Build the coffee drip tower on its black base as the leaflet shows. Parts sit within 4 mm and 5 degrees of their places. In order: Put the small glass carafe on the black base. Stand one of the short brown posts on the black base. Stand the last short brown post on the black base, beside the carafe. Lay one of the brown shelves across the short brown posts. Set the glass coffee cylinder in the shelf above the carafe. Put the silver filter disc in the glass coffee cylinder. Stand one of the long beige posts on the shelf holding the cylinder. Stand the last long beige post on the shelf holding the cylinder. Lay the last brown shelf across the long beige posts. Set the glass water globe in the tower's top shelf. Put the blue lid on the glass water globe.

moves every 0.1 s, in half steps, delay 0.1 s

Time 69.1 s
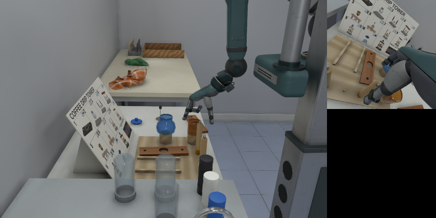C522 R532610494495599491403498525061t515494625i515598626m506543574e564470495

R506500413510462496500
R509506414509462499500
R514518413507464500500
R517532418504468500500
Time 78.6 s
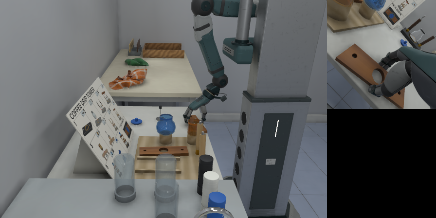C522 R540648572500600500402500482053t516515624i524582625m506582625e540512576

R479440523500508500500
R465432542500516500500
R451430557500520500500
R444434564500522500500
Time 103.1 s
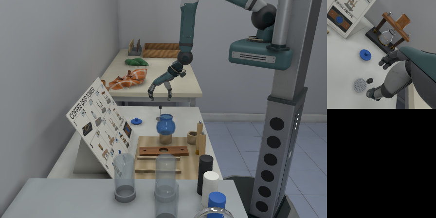C522 R496622587500600500400500505067t515506624i524588625m506588625e537482589

hold
hold
hold
R497522501t500512500i500487500m500488500
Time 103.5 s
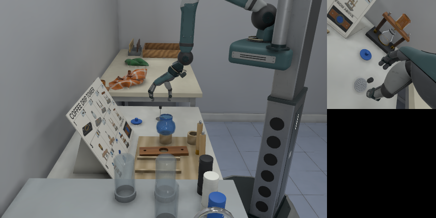C522 R497623587500600500400500505067t515506624i524588625m506588625e536483589

R495544503
R497550503t500511500i500488500m500488500
R499542502t500510500i500488500m500488500
R501524503t500509500i500493500m500489500
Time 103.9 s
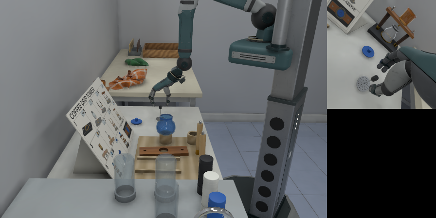C522 R496630587500600500400500505045t515516625i524575625m506577625e533489589

Rt500509500i500495500m500495500
R500500500t500504500i500497500m500496500
Rt500504500
R500500500t500504499i500497500m500496499
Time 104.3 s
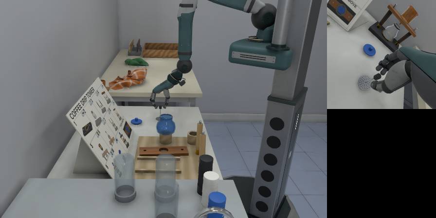C522 R496633588500600500400500505027t516526625i524568625m506567626e532492589

Rt500501500i500499500m500499500
Rt500505500i500495500m500495500
Ri500495500
Rt500505500i500495500m500495500
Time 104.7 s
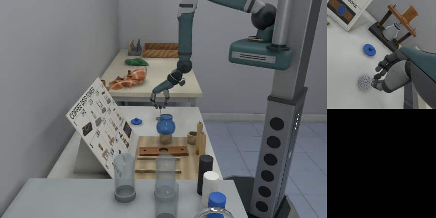C522 R496633588500600500400500505021t516528624i524565625m506564625e532492589

Rt499505500i500494500m500495500
Rt499505500i500495500m500495500
Rt500505500i500494500m500495500
Rt500500499i500494500m500494500
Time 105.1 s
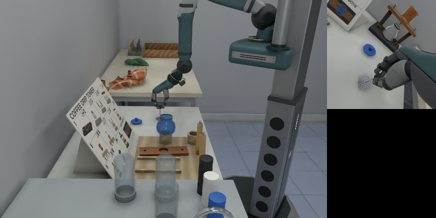C522 R496633588500600500400500505009t515534625i524558626m506558626e532492589

Rt500504499i499498499m500498499
Rt501509497i499498498m500498498
Rt501514496i499498498m500498497
Ri499496498m500496497
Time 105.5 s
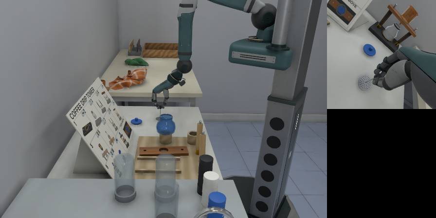C522 R496633588500600500400500505007t515534625i524556626m506556626e532492589

Ri499494498
Rt501510497m500494498
hold
hold
